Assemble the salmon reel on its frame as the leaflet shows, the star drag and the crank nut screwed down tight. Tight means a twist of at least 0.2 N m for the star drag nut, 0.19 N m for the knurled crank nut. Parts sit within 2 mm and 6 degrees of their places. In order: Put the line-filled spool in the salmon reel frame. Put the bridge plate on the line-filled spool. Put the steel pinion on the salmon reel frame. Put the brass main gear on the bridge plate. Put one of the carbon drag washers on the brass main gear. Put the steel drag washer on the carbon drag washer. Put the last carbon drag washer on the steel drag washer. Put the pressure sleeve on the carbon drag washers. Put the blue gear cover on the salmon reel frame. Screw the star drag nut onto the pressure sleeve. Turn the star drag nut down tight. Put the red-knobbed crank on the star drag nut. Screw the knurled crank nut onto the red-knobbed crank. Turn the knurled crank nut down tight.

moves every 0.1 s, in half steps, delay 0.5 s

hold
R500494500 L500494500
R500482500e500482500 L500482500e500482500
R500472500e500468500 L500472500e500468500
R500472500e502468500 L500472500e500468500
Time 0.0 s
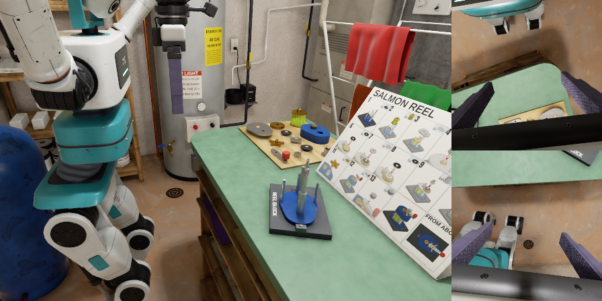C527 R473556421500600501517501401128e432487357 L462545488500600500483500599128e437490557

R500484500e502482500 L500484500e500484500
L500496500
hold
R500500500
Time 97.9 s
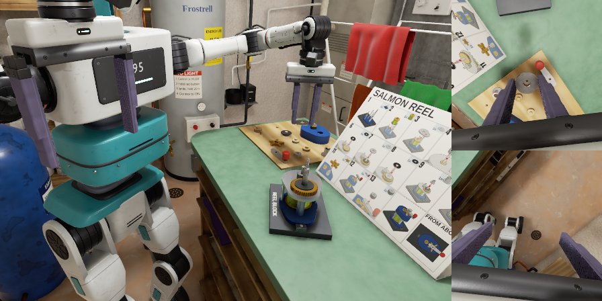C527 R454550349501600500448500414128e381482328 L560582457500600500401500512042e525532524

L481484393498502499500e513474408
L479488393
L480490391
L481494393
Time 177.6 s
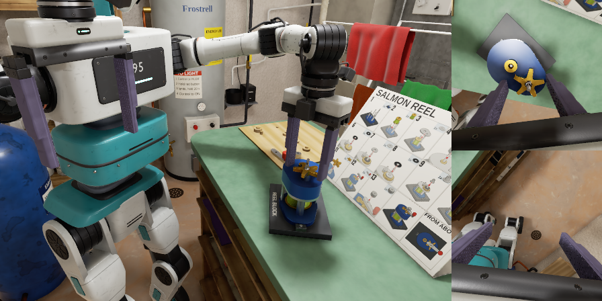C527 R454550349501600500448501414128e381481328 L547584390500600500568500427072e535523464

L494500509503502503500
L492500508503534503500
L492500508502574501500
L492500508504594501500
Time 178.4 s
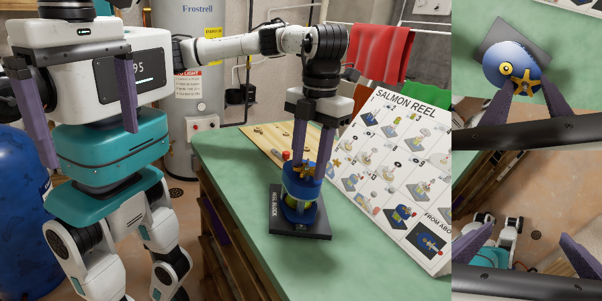C527 R454550349500600500448501414128e381481328 L548584389501600499554498416051e535524464

L494500507502600501500
L494500507502600499500
L494500507502600499500
L494500507504600499500
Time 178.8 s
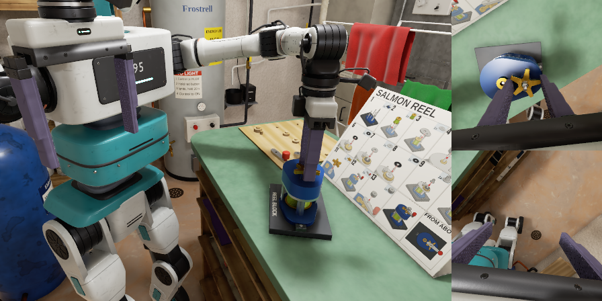C527 R454550349500600500448501414128e381481328 L547584389501600499483499401051e535525464

L496500507504602499500
L496500505502602499500
L496500505502600499500
L498500506502600499500
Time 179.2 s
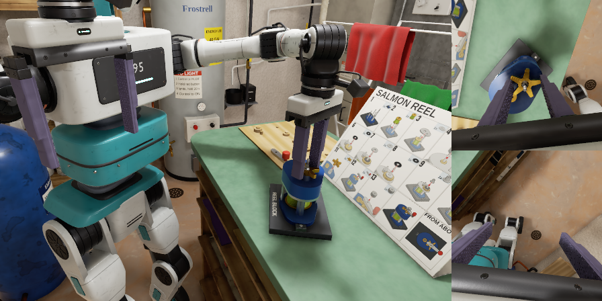C527 R454550349501600500448501414128e381481328 L547584389500600498426499432051e536527464

L499500504501598498500
L499500504501578498500
L499500502501554498500
L499500502501540498500
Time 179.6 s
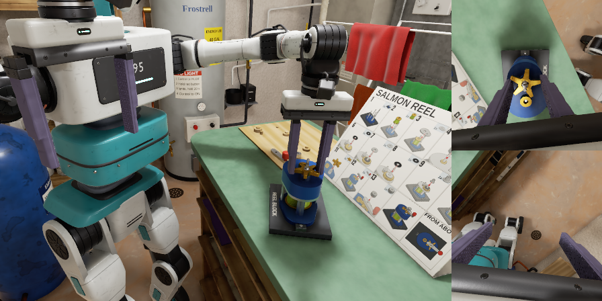C527 R454550349501600500448501414128e381481328 L547584390499600499401500510051e536528464

L499500502500536500500
L499500502500536500500
L499500502500536500500
L499500502500536500500
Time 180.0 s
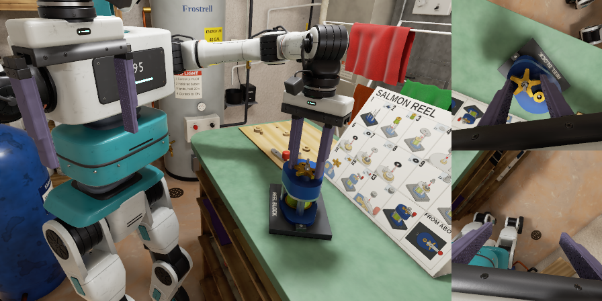C527 R454550349501600500448501414128e381481328 L547584390499600500426500567051e536529464

L499500502500538500500
L499500502500538500500
L500500500500536500500
L500500500500536500500
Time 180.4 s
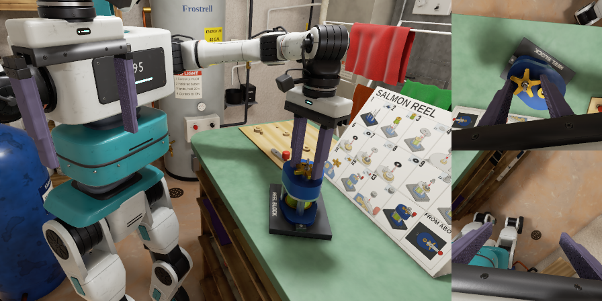C527 R454550349501600500448501414128e381481328 L547584390499600500447500585051e536529464

L500500500500538500500
L500500500500526500500
L500500500500512500500
hold
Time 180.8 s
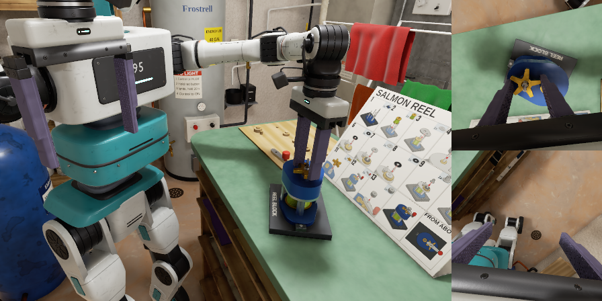C527 R454550349501600500448501414128e381481328 L547584390499600500471500596051e536529464

hold
L500500500500504500523
hold
hold
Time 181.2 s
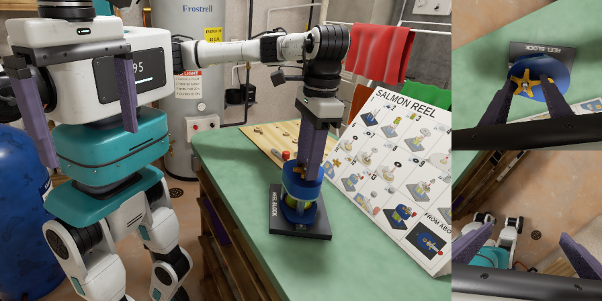C527 R454550349501600500448501414128e381481328 L547584390499600500489500599051e536530463

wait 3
L500494500
L500484500
L499466502
L500444506500498500500e494464498
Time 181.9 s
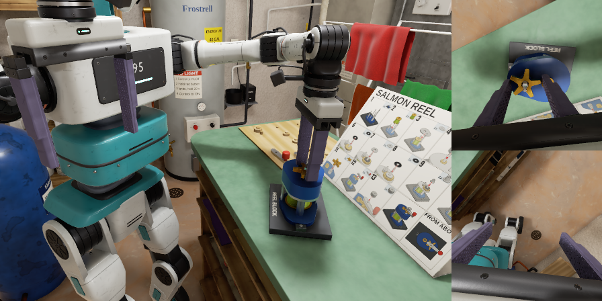C527 R454550349501600500448501414128e381481328 L547584390499600500491500600069e536530463

L500438516500490500500
L499458535500476500500
L500484552500466500500e506480554
L501498558500464500500e505484564
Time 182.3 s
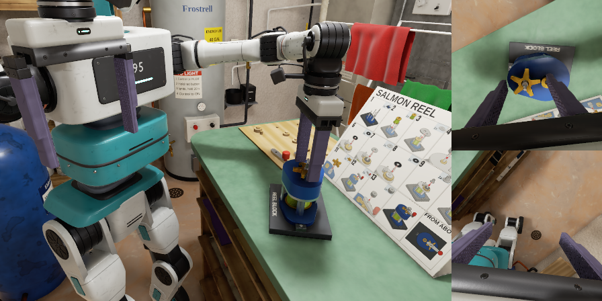C527 R454550349501600500448501414128e381481328 L547583390499600500491500600074e536529463

L499504558500464500500e505492559
L499504558502462501500
L501504558502462501500
L499506558499464502500
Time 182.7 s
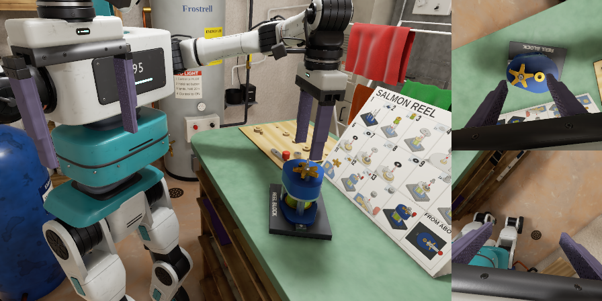C527 R453550349501600500448501414128e381482328 L547572394499600500483500598074e535523466

L499506558499464502500
L499508558502462501500
L499510556502462501500
L499512556500464500500
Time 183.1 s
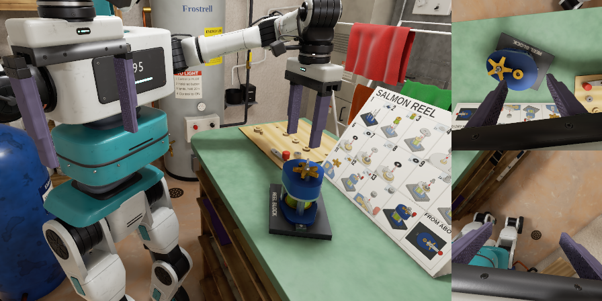C527 R454550349501600500448501414128e381481328 L547572407500600500456500590074e536521480

L501516558500464500500
L501520558501464502500
L499522558501464502500
L499524558500462500500
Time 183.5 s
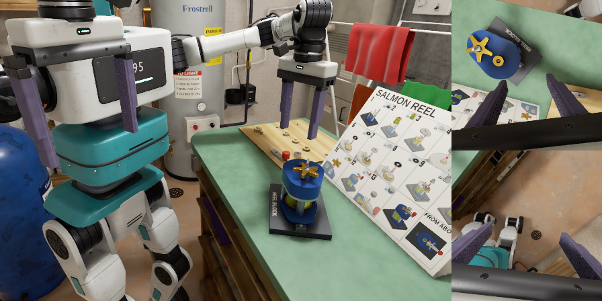C527 R454550349501600500448501414128e381481328 L547574420500600500432500573074e536522493

L499528558500462500500
L499530558502464501500
L501532558502464501500
L501536556500464500500
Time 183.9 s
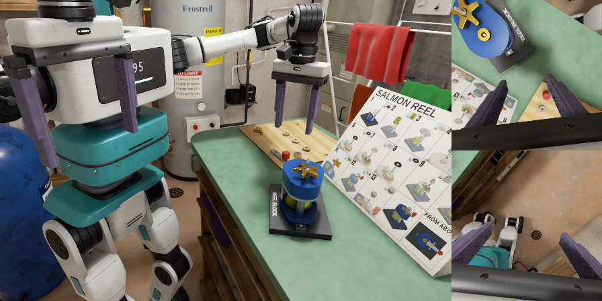C527 R454550349501600500448501414128e381481328 L547576431500600499416501554074e533525505

L499538558500464500500
L499538558500462500500
L499536558500462500500
L499536558500464500500
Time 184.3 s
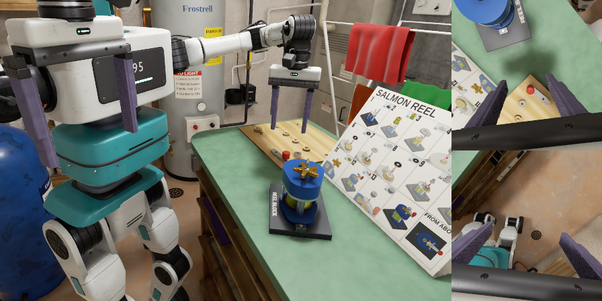C527 R454550349501600500448501414128e381481328 L547583445500600499403500525074e529529517

L500540554500466500500
L499548549501468502500
L500550539502474501500
L501540521500486500500
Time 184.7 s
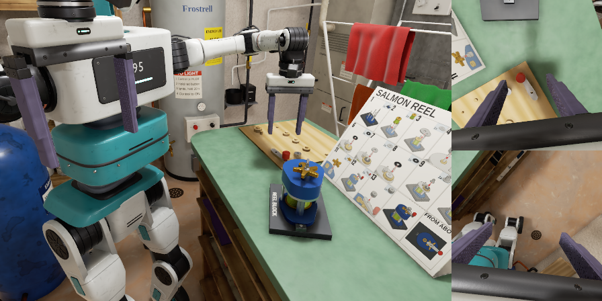C527 R454550349501600500448501414128e381481328 L547591458500600499400500497074e522533529

L500526506
L502512501
hold
L500500500
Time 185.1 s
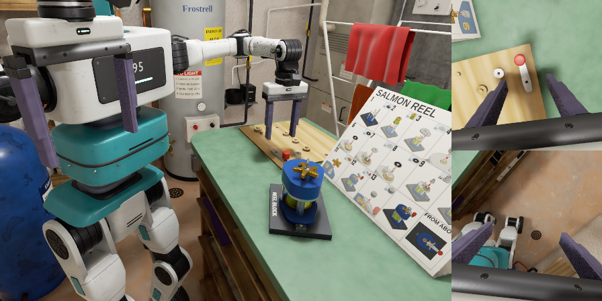C527 R454550349501600500448501414128e381481328 L546599469500600499404500473074e514537538

hold
L500504500500500500464
L500514500
L500526500
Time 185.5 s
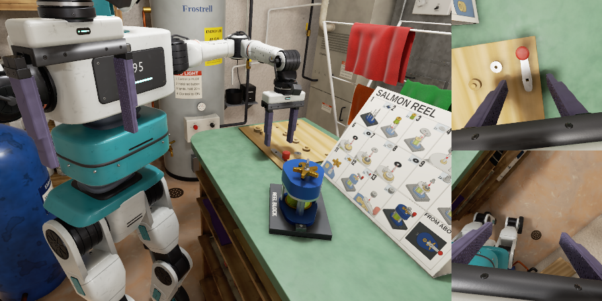C527 R454550349501600500448501414128e381481328 L547607473500600499407499464074e512538540

L500538500
L500542500
L498534499
L500522500501500498500
L500510500
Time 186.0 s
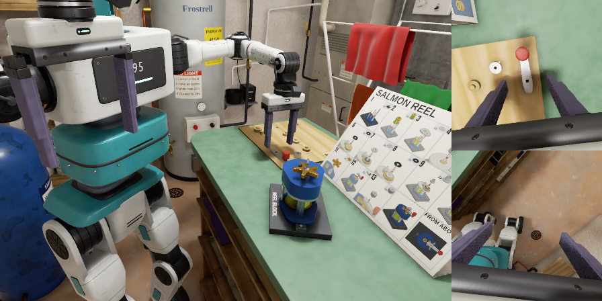C527 R454550349501600500448501414128e381481328 L547609473500600499407499464074e512538540

hold
hold
L500500500500500500471
hold
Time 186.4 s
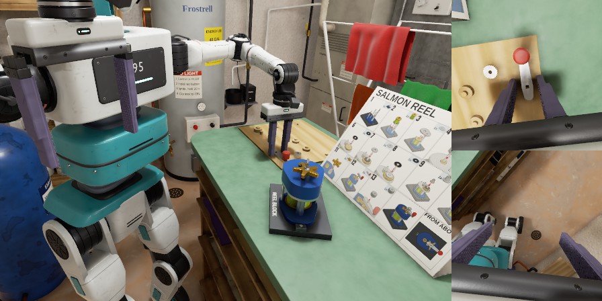C527 R454550349501600500448501414128e381481328 L546616473500600500407499464038e512539539

hold
hold
hold
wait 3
L500496500
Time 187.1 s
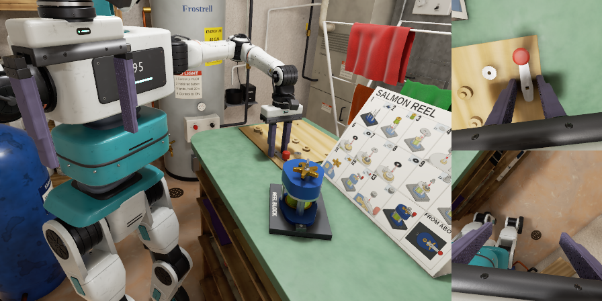C527 R454550349501600500448501414128e381481328 L546617473500600500407500464038e512540539

L500484500
L501464496
L501442488500502500500
L499426475500506500500
L500420454500508500500
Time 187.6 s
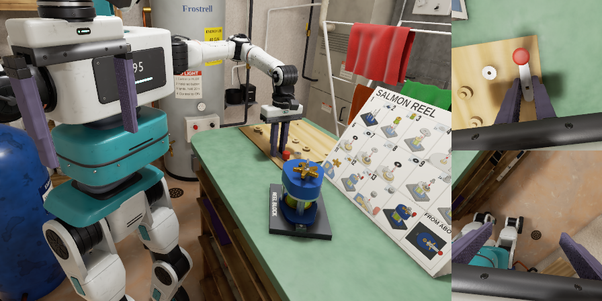C527 R454550349501600500448501414128e381481328 L546617473500600500407500465021e512540539

L501422436500510500500e545474450
L500428423501512502500
L500432415500514500500
L501434411500514500500
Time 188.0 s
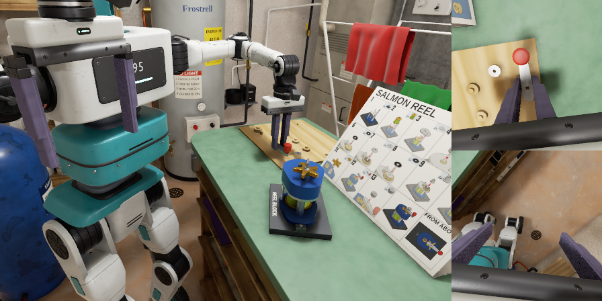C527 R454550349501600500448501414128e381481328 L547608471500600500406500466021e512539539

L501436411500514500500
L500442409498516499500
L501448405498516499500
L500456401500516500500e524462405
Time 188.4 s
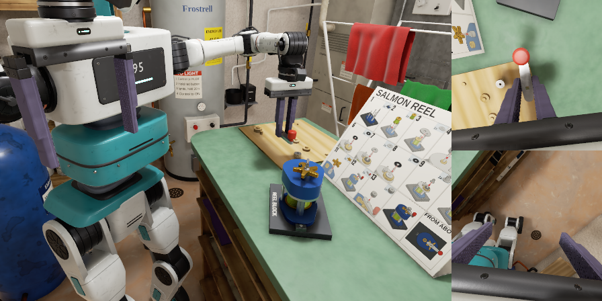C527 R454550349501600500448500414128e381481328 L547593459500600500404500472021e521534529

L502466395498516499500
L502476393498518499500
L500484392498518499500
L501492390499518498500
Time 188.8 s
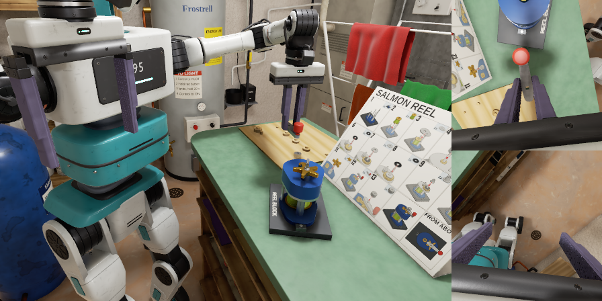C527 R454550349501600500448500414128e381481328 L547578436500600500401500485021e531527511

L502496395499518498500
L501500405499516498500
L502506424498512499500
L503516457498506499500
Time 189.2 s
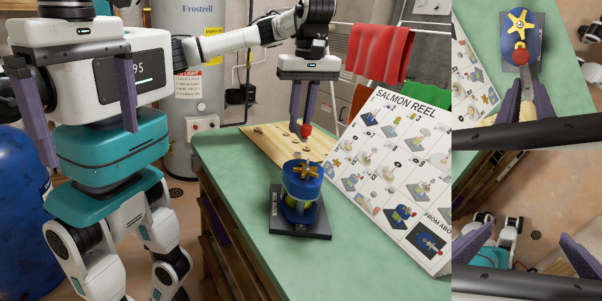C527 R454550349501600500448500414128e381482329 L547571416499600500400499496021e536520488

L504520485
L502514499
hold
L500500500500502500500
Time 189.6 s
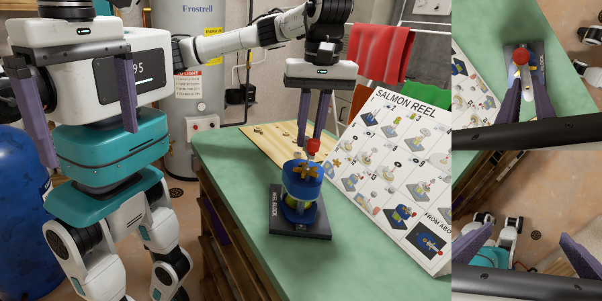C527 R454550349501600500448500414128e381482329 L547570391499600501401499511021e534519465

hold
hold
L499508502
L499516502
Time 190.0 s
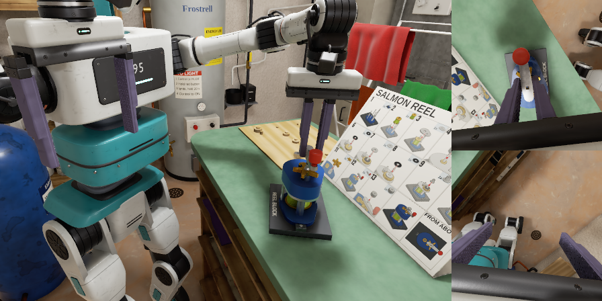C527 R454550349501600500448500414128e381482328 L547573388500600500401500512021e533520460

L500518500
L500514500
L500514500
L500514500
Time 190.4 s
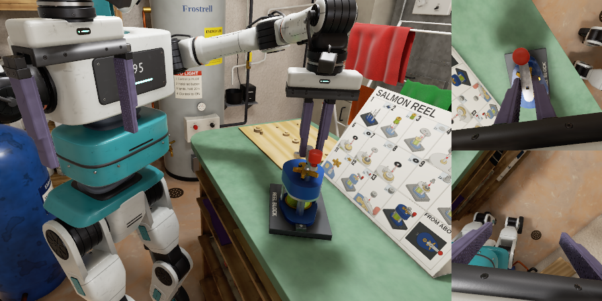C527 R454550349501600500448501414128e381482328 L547573388500600500401500513021e533520460

L500514500
L500514500
L500512500
L500510500
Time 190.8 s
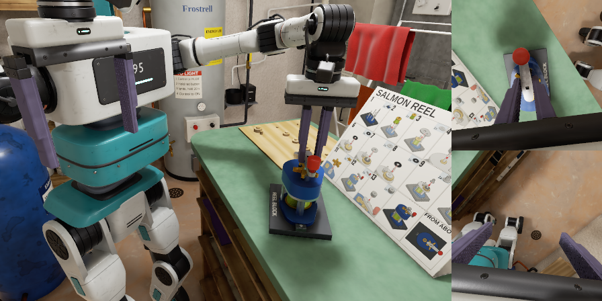C527 R454550349501600500448501414128e381482328 L547576388500600500401500513021e534522461

L500506500
hold
hold
L500504500500500500527
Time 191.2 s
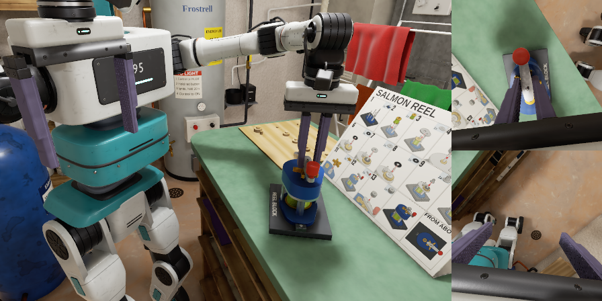C527 R454550349501600500448501414128e381482328 L547580388500600500401500513021e534523461

hold
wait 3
L500500500
hold
hold
